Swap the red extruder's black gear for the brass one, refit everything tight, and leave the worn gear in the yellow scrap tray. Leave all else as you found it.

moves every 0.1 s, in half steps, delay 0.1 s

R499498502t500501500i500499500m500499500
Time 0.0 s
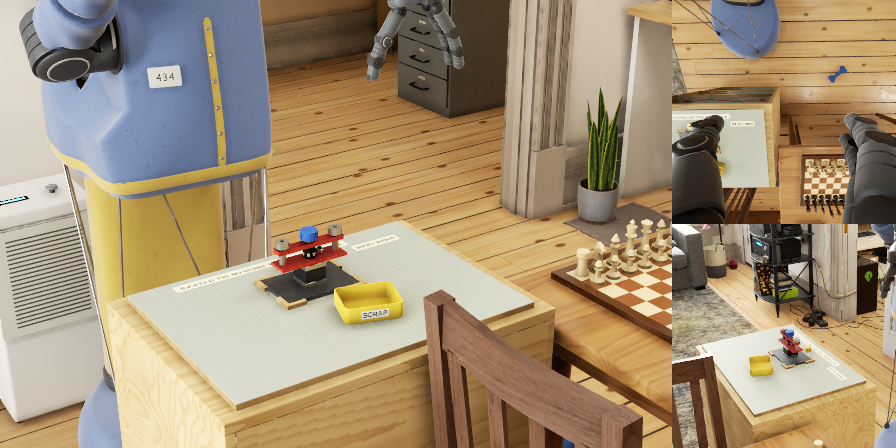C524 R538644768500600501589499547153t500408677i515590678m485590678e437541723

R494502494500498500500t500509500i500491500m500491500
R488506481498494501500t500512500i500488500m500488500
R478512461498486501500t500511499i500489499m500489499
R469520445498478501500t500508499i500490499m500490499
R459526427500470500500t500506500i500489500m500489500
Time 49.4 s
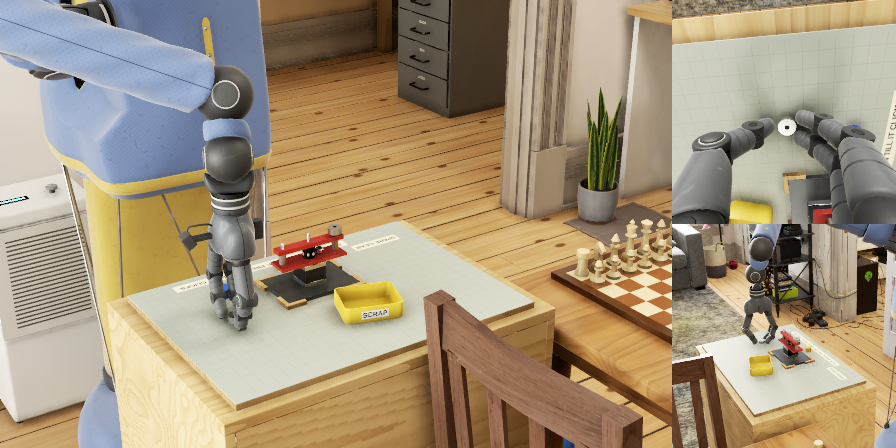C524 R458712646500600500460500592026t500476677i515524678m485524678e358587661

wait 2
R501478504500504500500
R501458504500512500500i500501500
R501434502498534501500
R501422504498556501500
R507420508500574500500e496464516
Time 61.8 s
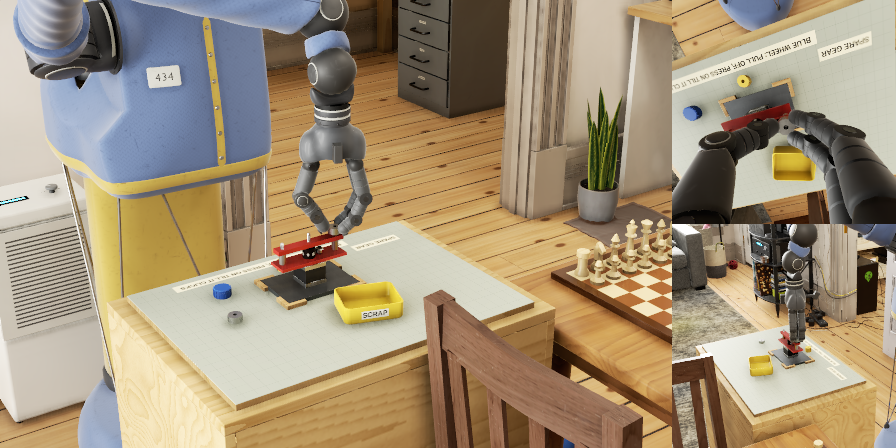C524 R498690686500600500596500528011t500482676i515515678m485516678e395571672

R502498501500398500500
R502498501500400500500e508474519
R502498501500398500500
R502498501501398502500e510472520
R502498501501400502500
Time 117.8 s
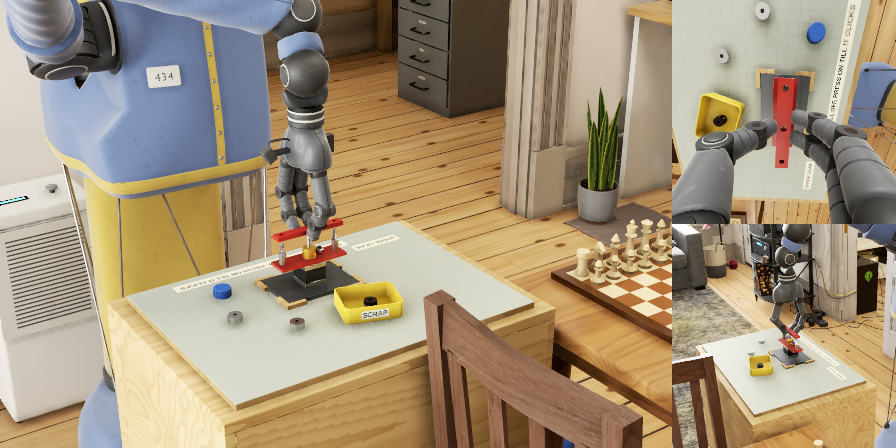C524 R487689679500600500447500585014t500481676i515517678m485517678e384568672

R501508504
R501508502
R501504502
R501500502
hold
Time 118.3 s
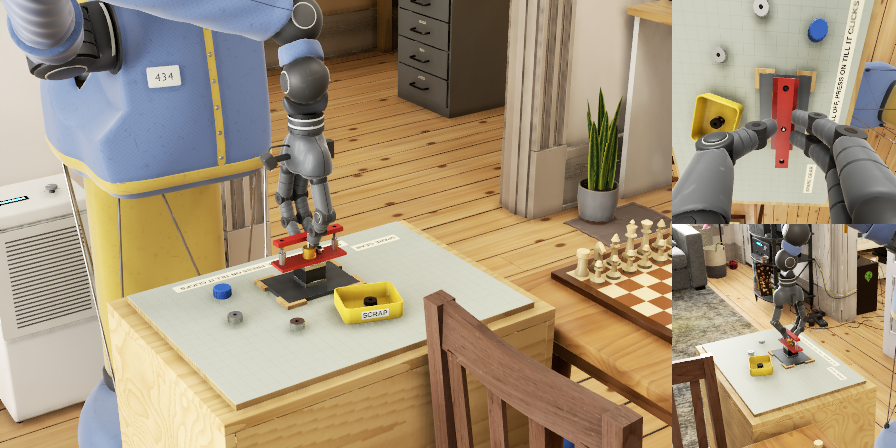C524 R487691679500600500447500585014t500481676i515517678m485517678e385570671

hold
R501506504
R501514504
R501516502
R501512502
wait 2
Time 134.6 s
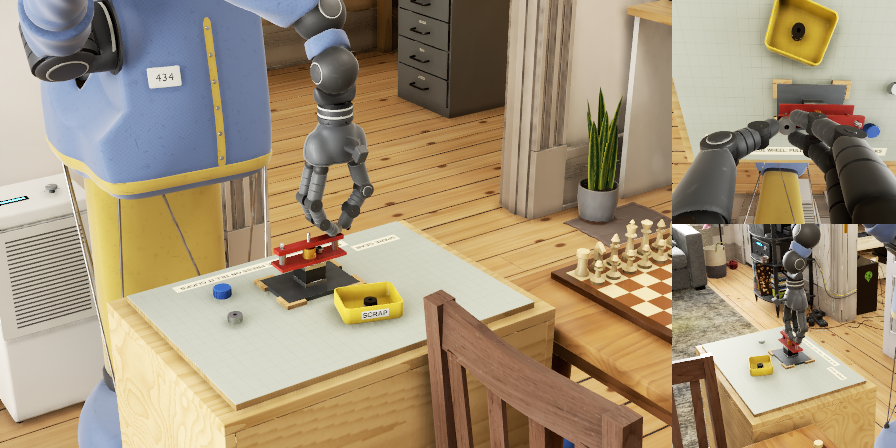C524 R500690687500600500409500459011t500483677i515517678m485516678e401551688

R500498500500600500500
R501496502498602501500
R498498501498602501500e495532476
R498498501500600500500
R499496502500600500500
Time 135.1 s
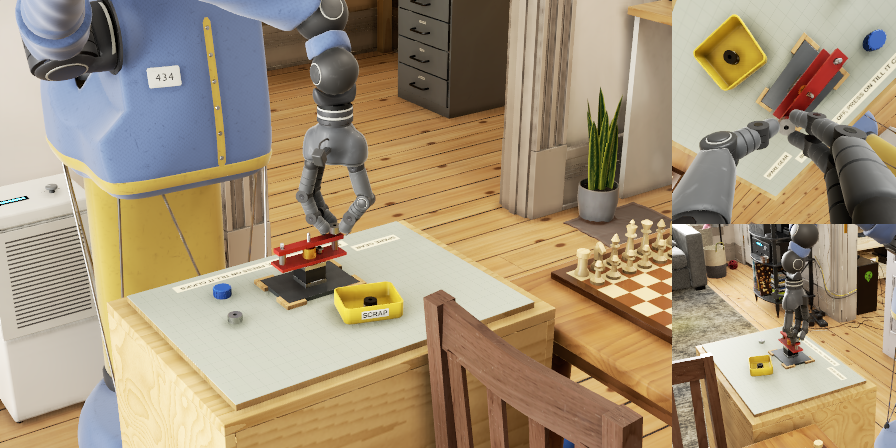C524 R499690686500600500413500549011t500483677i515516678m485516678e398560680

R497496503500600500500e495532478
R497498503498600501500
R497496503498602501500
R497496503500602500500e496530480
R497496505500600500500
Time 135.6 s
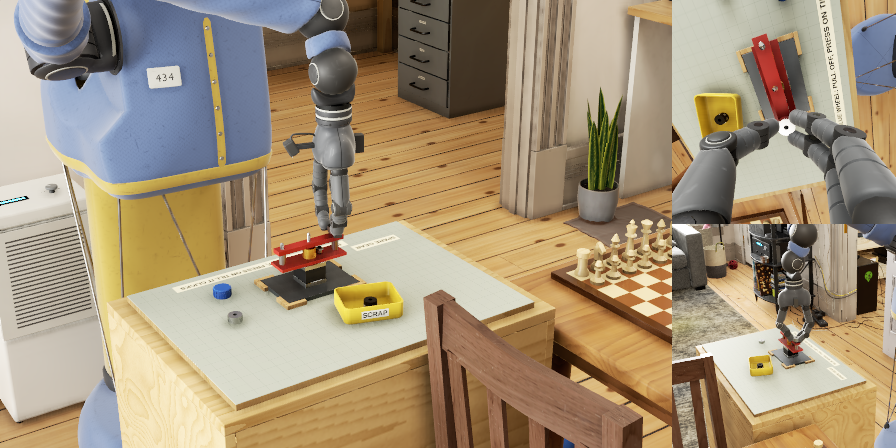C524 R499690685500600500488500599011t500483677i515516678m485516678e396568674

R497496505500600500500
R499498504500600500500e497530484
R500496506500598500500
R500496506498596501500
R500496506498596501500e500528485
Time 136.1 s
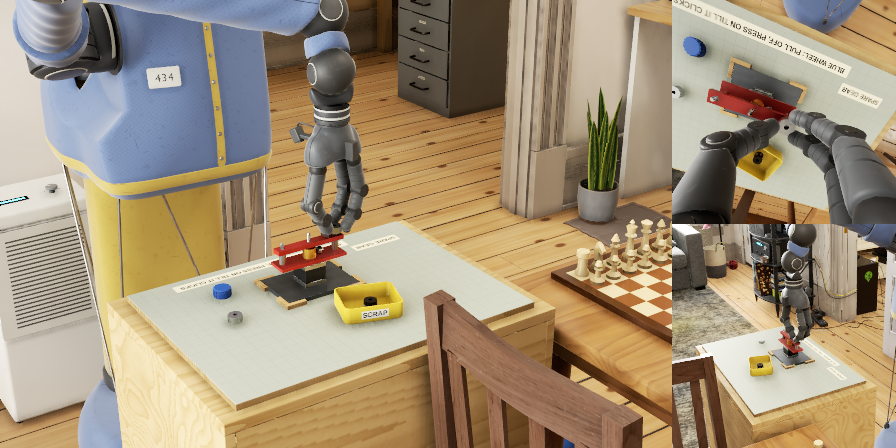C524 R498690686500600500572500569011t500483677i515516678m485516678e394575670

R500496506499596498500
R502496506499598498500e498524488
R502496506500596500500
R502496506500596500500t500507498i500496499m500496499
R502496506500596500500t500502499i500499499m500499499e501526489
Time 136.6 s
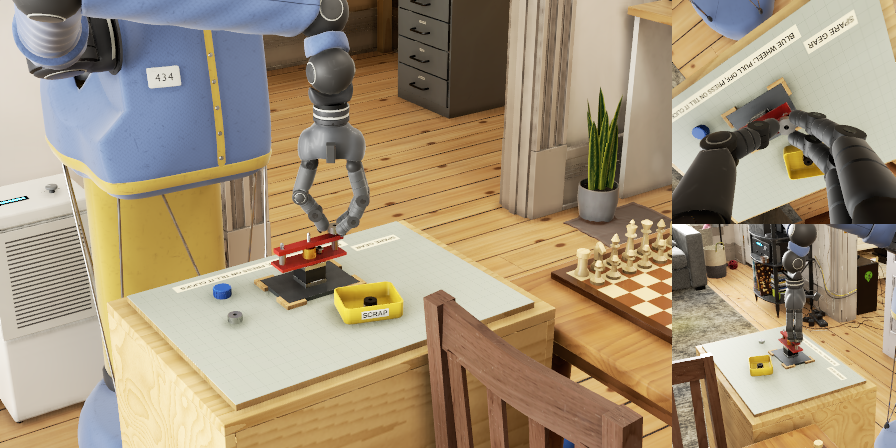C524 R498690686500600500599500488011t500483677i515516678m485516678e394581667

R504496505499596498500t500499500i500501500m500501500
R504498505498572501500t500498500i500502500m500502500
R501498504500534500500t500497500i500504500m500503500
R501498502500508500500t500496500i500505500m500504500
Rt500495499i500505500m500505500
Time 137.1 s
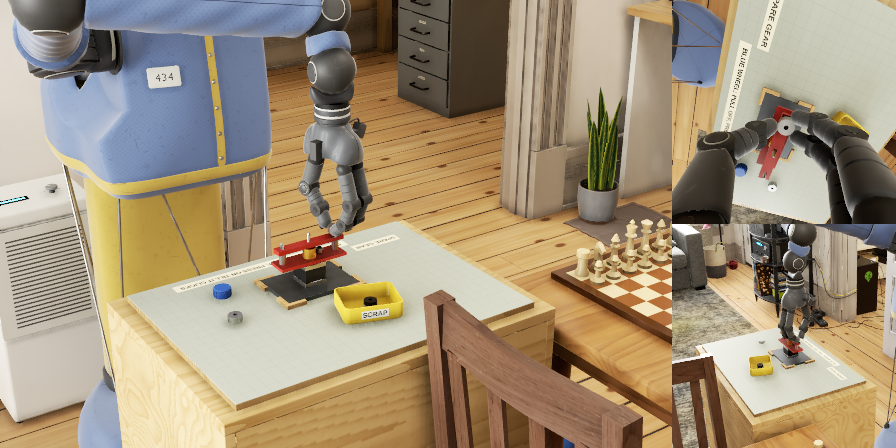C524 R498690687500600500575500434018t500479677i515519678m485519678e394586665

Rm500503500
hold
R501496504500490500500
R501496502500456500500e499488504
R500498500500422500500t500501500
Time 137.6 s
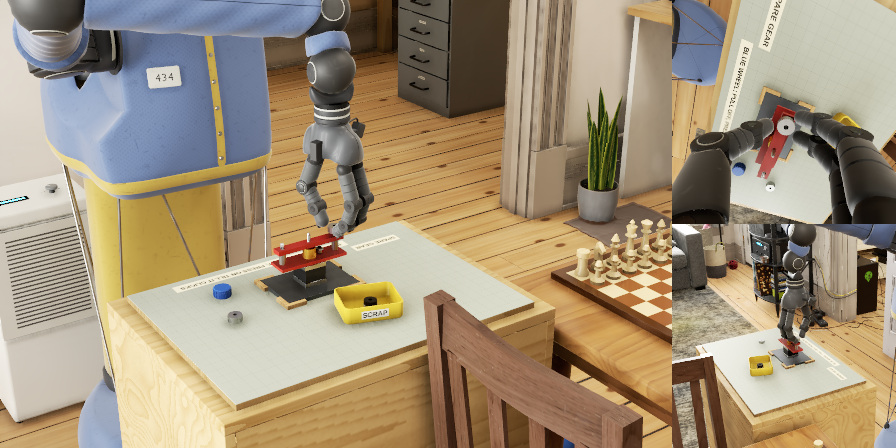C524 R498690687500600500579500439026t500475676i515523678m485523678e394586665

R501498502500406500500e500480508
R500500500501404502500
R500496500500404500500
R500498500500404500500e501480510
R500498500500404500500
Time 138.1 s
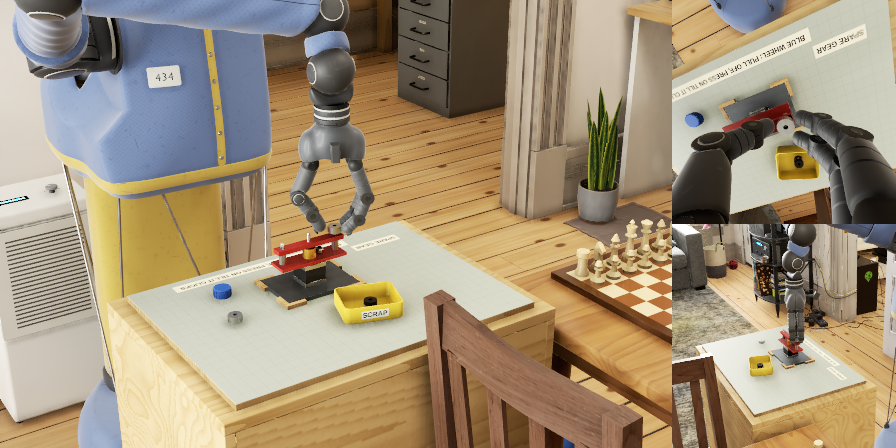C524 R498690686500600500598500520025t500476676i515523678m485523678e394581667

R502496501500404500500
R502496501500404500500e506476513
R504498501500402500500
R502498501500400500500
R502498501501400502500e507476517
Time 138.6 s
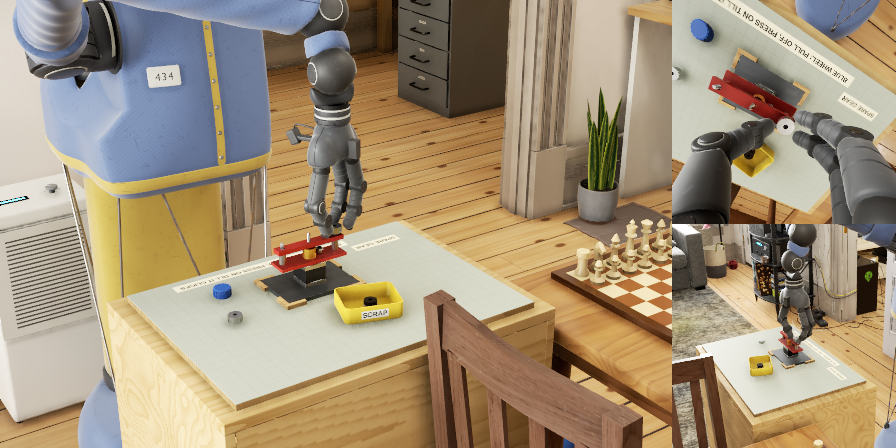C524 R498690686500600500553500585025t500476676i515523678m485523678e395574671

R503496503498400501500
R503496503498400501500
R501498504500398500500e507474517
R503498503501398502500
R504496505500400500500
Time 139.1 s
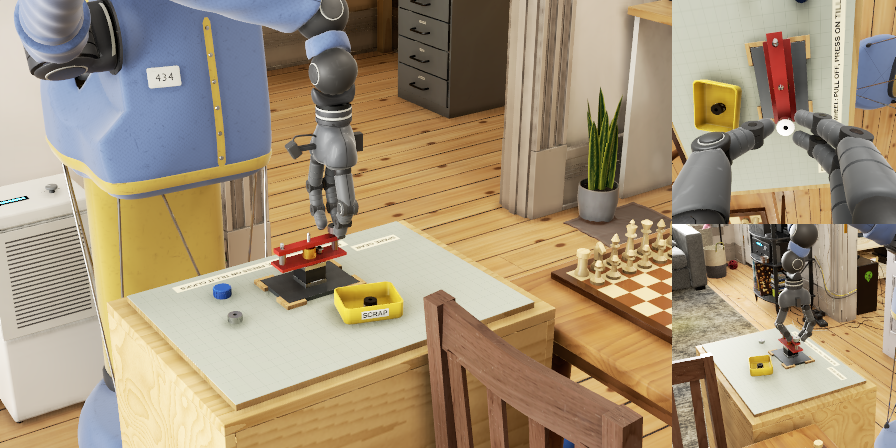C524 R499690686500600500454500589025t500476676i515523678m485523678e396566676

R504498505500400500500e506474519
R501498504500400500500
R502498506501400502500
R499496504501400502500e509472522
R499496504500398500500
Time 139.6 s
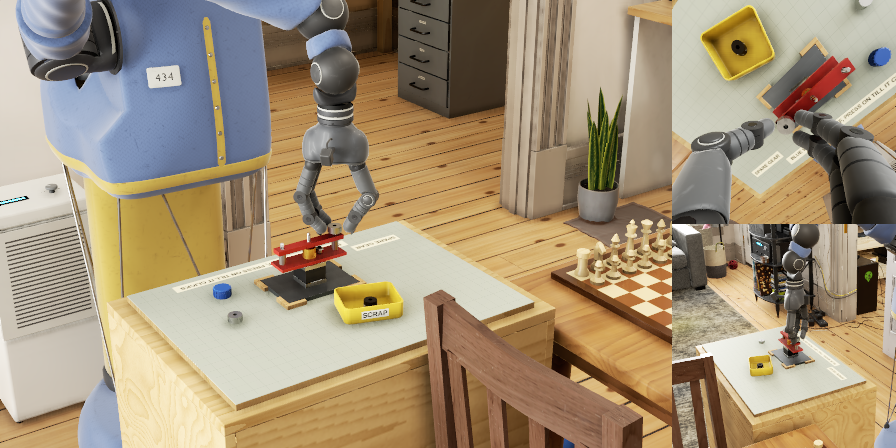C524 R500690686500600500401500517025t500476676i515523678m485523678e399559681

R500496506500400500500e508470525
R499500504501400502500
R501498504501400502500
R499498504502400499500e510474526
R499496502502400499500
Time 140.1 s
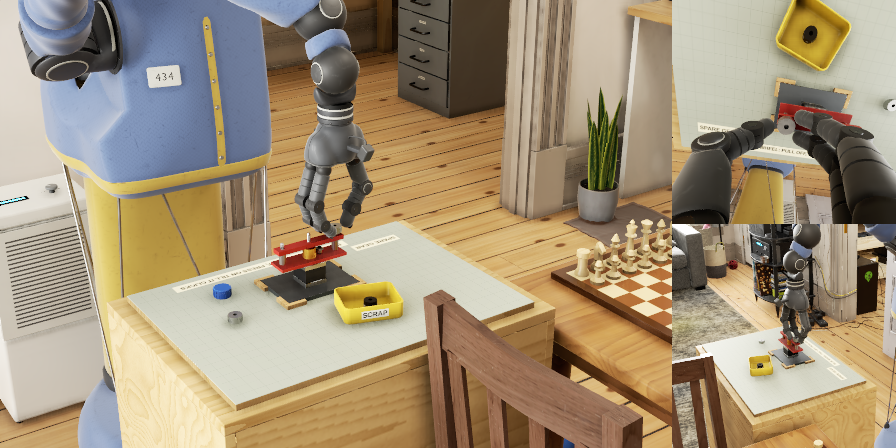C524 R499690687500600500428500431025t500476676i515523678m485523678e402550689

R497496503500400500500t500504500i500495500m500494500
R499496502500398500500
R499498504500402500500t500504500i500495500m500494500e516474533
R499498502500432500500t500504501i500495500m500494500
Rt500504501i500494500m500499500
